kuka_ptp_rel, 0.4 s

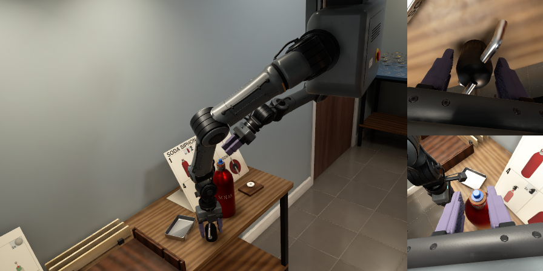R joints 25 19 -75 106 1 -46 -144, 400 148 1091, 53 63 -58, 76 -65 0, 36. L joints 57 39 -121 70 -33 -9 -97, 386 340 817, 0 1 -100, -65 -76 -1, 63. Torso joints 666. Base. Camera -288 1211 1768, 54 -72 -43, -82 -56 -11

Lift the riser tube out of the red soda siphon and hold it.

R: PTP_REL {A1 1.04, A2 -3.91, A3 -0.71, A4 -7.99, A5 0.44, A6 3.93, A7 -0.09}
L: PTP_REL {A1 7.91, A2 8.08, A3 1.39, A4 14.84, A5 -7.33, A6 -4.11, A7 2.60}
